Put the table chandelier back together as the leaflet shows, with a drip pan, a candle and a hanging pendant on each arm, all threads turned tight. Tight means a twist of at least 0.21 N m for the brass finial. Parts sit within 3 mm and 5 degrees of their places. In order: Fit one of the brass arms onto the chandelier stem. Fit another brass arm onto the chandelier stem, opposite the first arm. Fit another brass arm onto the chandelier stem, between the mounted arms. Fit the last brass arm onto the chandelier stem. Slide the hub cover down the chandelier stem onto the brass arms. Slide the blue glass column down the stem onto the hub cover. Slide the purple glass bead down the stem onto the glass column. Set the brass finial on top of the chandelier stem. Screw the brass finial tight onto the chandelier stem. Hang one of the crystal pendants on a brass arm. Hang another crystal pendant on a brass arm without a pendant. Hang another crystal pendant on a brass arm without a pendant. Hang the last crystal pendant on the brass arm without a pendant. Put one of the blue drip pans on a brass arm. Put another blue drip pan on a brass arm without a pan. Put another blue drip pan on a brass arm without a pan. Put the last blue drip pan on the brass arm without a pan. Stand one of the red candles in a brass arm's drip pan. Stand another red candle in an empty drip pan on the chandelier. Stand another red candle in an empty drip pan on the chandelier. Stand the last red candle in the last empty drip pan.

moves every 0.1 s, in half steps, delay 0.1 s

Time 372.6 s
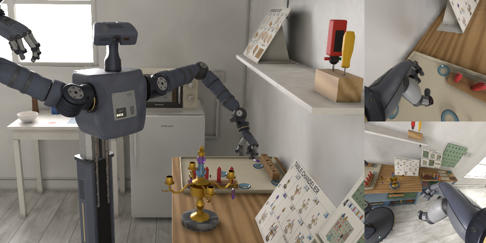C515 R382532571516594530589500454037t515521624i524573625m507573625r490540566l478539559e326542615 L581672731473595487418484556025t517481607i517426608m507456574r491460566l479461560e525572784

L523518615526474497500
L523518615527474499500t499502500i499498500
L523518615527476499500
L525518614527476499500t499502501i499498500
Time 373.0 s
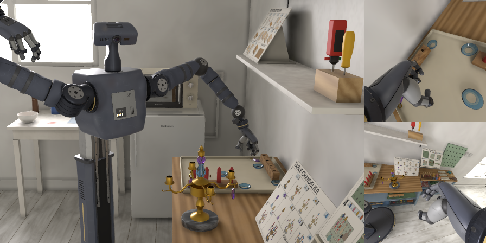C515 R382532571516594530589500454037t515521624i524573625m507573625r490540566l478539559e326542615 L586676757475597502409476535028t516483607i516424608m507456574r491460566l479461560e525567783

L525518614528474501500
L524520613527474503500t500502501i500498501
L523520611525476504500t500502501
L523520604524478505500t500502502i500498502
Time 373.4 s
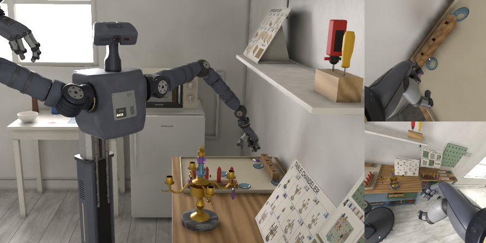C515 R382532571516594530589500453037t515521624i524573625m507573625r490540566l478539559e326542615 L592681786471594517405470509031t516485608i516421609m507456574r491460566l479461560e528571782

L520522594522480506500
L515528569516484505500
L509534536508492502500
L502528512
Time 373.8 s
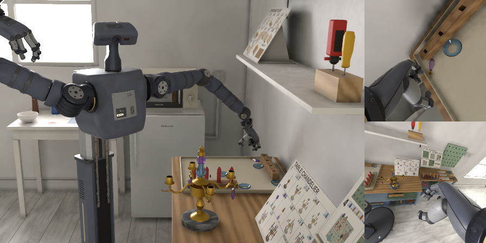C515 R382532571516594530589500454037t515521624i524573625m507573625r490540566l478539559e326542615 L595686801466591524406466494033t515486610i516420610m507456574r491460566l479461560e529580782

L498514501503500501500
hold
hold
hold
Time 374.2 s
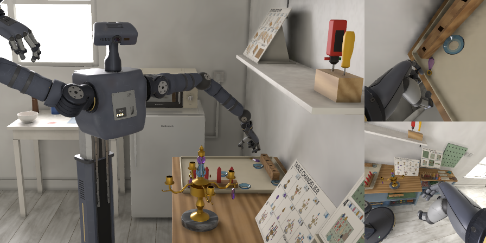C515 R382532571516594530589500454037t515521624i524573625m507573625r490540566l478539559e326542615 L595688802465590525406466494033t515486610i516420610m507456574r491460566l479461560e529585782

hold
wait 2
L499514503
L496530505
L496536505
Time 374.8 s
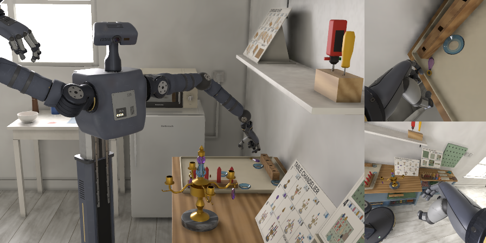C515 R382532571516594530589500454037t515521624i524573625m507573625r490540566l478539559e326542615 L595689802465590525406466494033t515486610i516420610m507456574r491460566l479461560e529586782

L497534504
L499528503
L498520501
L498510501
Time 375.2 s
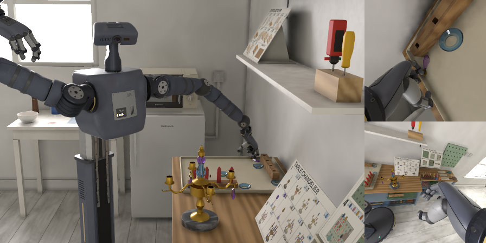C515 R382532571516594530589500454037t515521624i524573625m507573625r490540566l478539559e326542615 L595697803465590525406466494033t515486610i516420610m507456574r491460566l479461560e528594781

L497504499
L486502492
L472502483i500499501
L463502479500498500500
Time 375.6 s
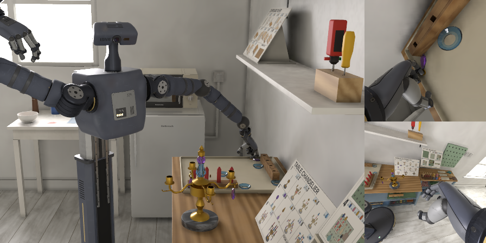C515 R382532571516594530589500454037t515521624i524573625m507573625r490540566l478539559e326542615 L593698802466591525406466493033t515486610i516420610m507456574r491460566l479461560e528593781

L459502475i500500501
L458502473498496501500
L459502472
L463502470499496503500
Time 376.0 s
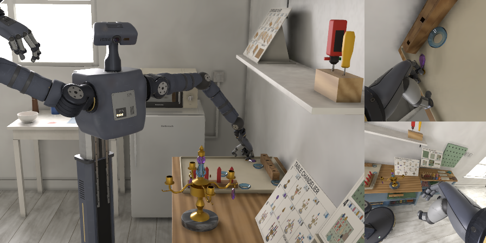C515 R382532571516594530589500454037t515521624i524573625m507573625r490540566l478539559e326542615 L585698797466591524406467492033t516486610i515419611m507456574r491460566l479461560e528584782

L463504470499494503500
L462504468499492503500
L463502466499492503500i500501500
L464504465501492502500
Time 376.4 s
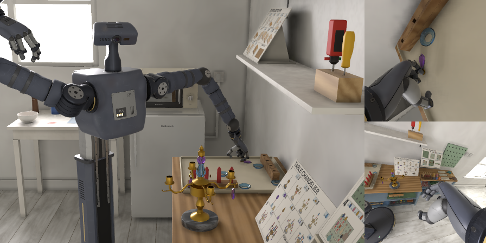C515 R382532571516594530589500454037t515521624i524573625m507573625r490540566l478539559e326542615 L577698790465591523407467488033t516486610i515420611m507456574r491460566l479461560e529578782

L467504466500492500500
L467502466498492501500
L468502463499492503500
L470502462499490503500
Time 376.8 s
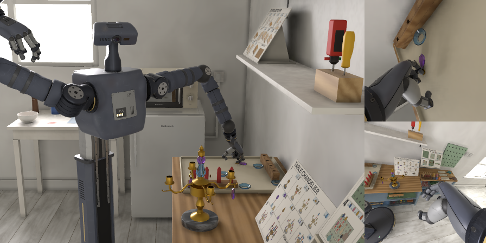C515 R382532571516594530589500454037t515521624i524573625m507573625r490540566l478539559e326542615 L569698782463591520407467482033t516486610i515420610m507456574r491460566l479461560e529575781

L471504461499490503500
L472504463501490502500
L472504463498488501500
L476504465498488501500
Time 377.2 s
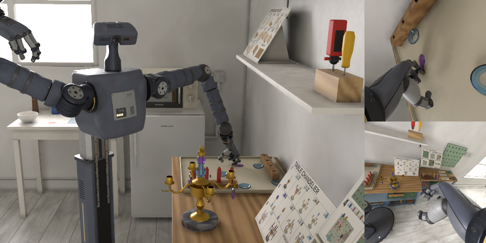C515 R382532571516594530589500454037t515521624i524573625m507573625r490540566l478539559e326542615 L564698775462591518409467475033t516486610i515420610m507456574r491460566l479461560e528575781

L481504469499492503500i500500499
L488504482499496503500
L496500493
L499490498i500500501
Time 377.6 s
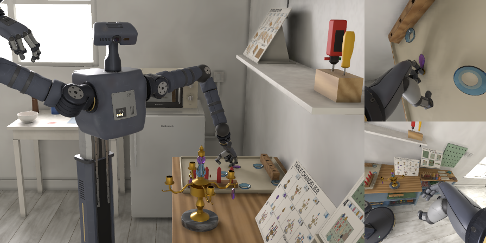C515 R382532571516594530589500454037t515521624i524573625m507573625r490540566l478539559e326542615 L560698769461591515411467470033t516486610i515420609m507456574r491460566l479461560e528575781

L500480500
L501476502
L500478500
L500486500
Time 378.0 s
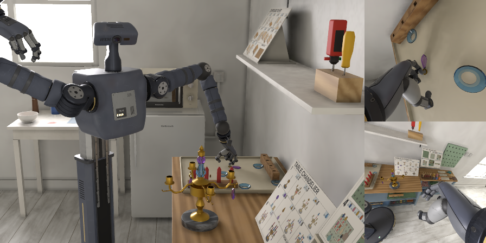C515 R382532571516594530589500454037t515521624i524573625m507573625r490540566l478539559e326542615 L560695769460591515411466470033t516486610i515420610m507456574r491460566l479461560e528572781

hold
hold
hold
hold
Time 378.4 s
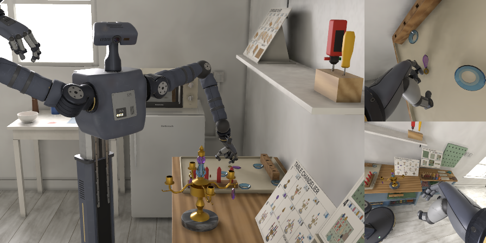C515 R382532571516594530589500454037t515521624i524573625m507573625r490540566l478539559e326542615 L560693769460591515411466470033t516486610i515420610m507456574r491460566l479461560e528570781

L501480493497508495500
L501458486494516490500
L503430476491526484500
L502410467487536480500
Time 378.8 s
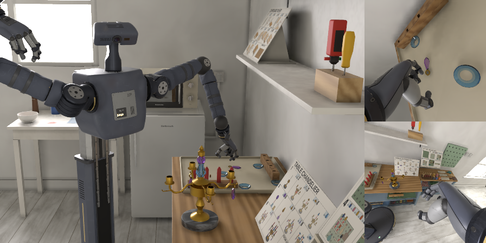C515 R383532571516594530589500454037t515521624i524573625m507573625r490540566l478539559e326542615 L561684766469594515406472482033t516486610i515420610m507456574r491460566l479461560e526560780

L500396463480542477500
L499390462476546477500
L498388464475546480500
L498388467474546482500
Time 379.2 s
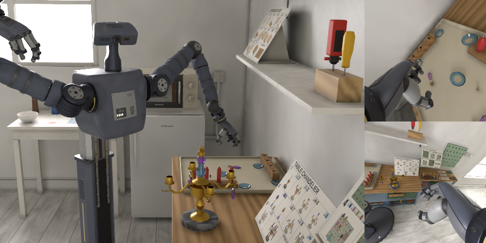C515 R382532571516594530589500454037t515521624i524573625m507573625r490540566l478539559e326542615 L562663758488599508402487514033t516486610i515420610m507456574r491460566l479461560e515545782

L497388470471546484500
L494388473470546487500
L494388476469546490500
L493388479467548491500
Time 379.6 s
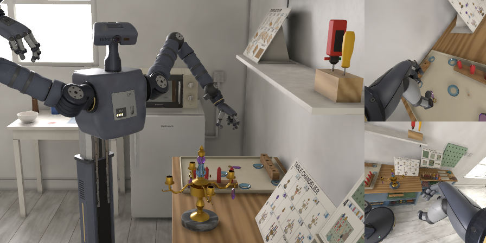C515 R382532571516594530589500454037t515521624i524573625m507573625r490540566l478539559e326542615 L561639751499599490412504548033t516486610i515420610m507456574r491460566l479461560e493535787

L491388480465548494500
L489388483465548499500e468510513
L485388485466546501500
L483388486465546503500
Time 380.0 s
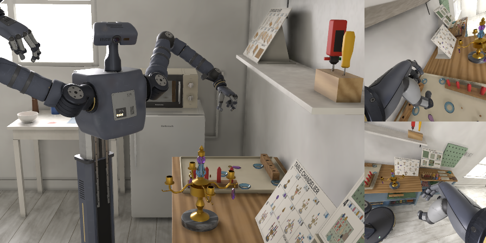C515 R382532571516594530589500454037t515521624i524573625m507573625r490540566l478539559e326542615 L557614745494594466435522572033t515486610i515420610m507456574r491460566l479461560e481534789

L482388487465548508500
L478388489466548509500
L477388492466548512500
L474388494468548516500
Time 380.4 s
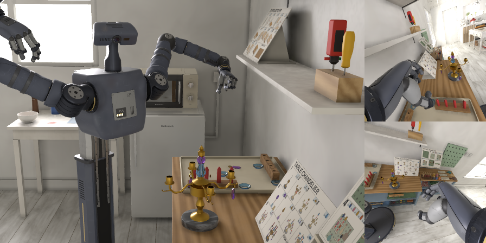C515 R382532571516594530589500454037t515521624i524573625m507573625r490540566l478539559e326542615 L550586742471581449464540584033t515486610i515420610m507456574r491460566l479461560e484538791

L469390494469548519500
L468390492472546520500
L471398493475544521500
L474410494479540521500e540518498
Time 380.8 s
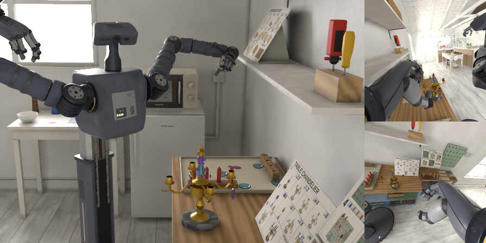C515 R382532571516594530589500454037t515521624i524573625m507573625r490540566l478539559e326542615 L543565742446567449484552584033t515486610i515420610m507456574r491460566l479461560e490540791

L482434496484530516500e530526504
L487456498488518511500e521528509
L495478498495510507500e513520507
L500492500
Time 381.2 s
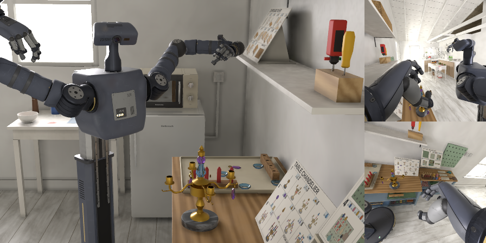C515 R382532571516594530589500454037t515521624i524573625m507573625r490540566l478539559e326542615 L538552741430556455495558581033t515486610i515420610m507456574r491460566l479461560e496544792

L502498499498500501500
hold
hold
B500500504
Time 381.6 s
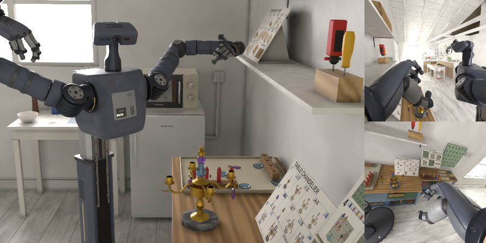C515 R382532571516594530589500454037t515521624i524573625m507573625r490540566l478539559e326542615 L538552741430555455495559581033t515486610i515420610m507456574r491460566l479461560e497545792

B500500511
B500500520
B500500528
R502500499 L499500503 B500500535
